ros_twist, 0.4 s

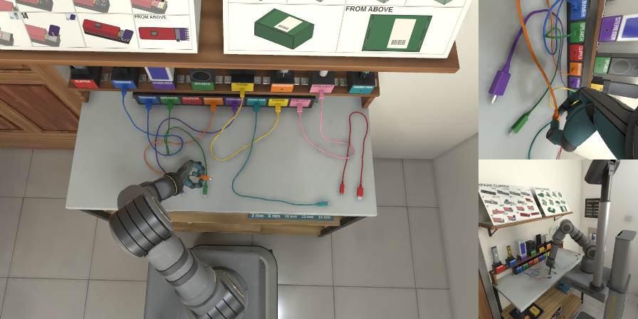R 391 61 56, -8 -69 -72, 100 -9 -3, 2, tips 15 28 90, 15 49 91, 6 38 53. Base. Camera 117 -52 1145, 29 1 -96, 2 -100 0

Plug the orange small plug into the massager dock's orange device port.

twist: {linear: {x: 0.103, y: -0.152, z: 0.045}, angular: {x: 0.05, y: 0.04, z: 0.32}}
gripper: {position: 0.000}
thumb: {thumb_x: 0.000, thumb_y: 0.000, thumb_z: 0.000}
index: {index_x: 0.000, index_y: 0.000, index_z: 0.000}
middle: {middle_x: 0.000, middle_y: 0.000, middle_z: 0.000}
cmd_vel: {linear: {x: 0.000, y: 0.000}, angular: {z: 0.000}}
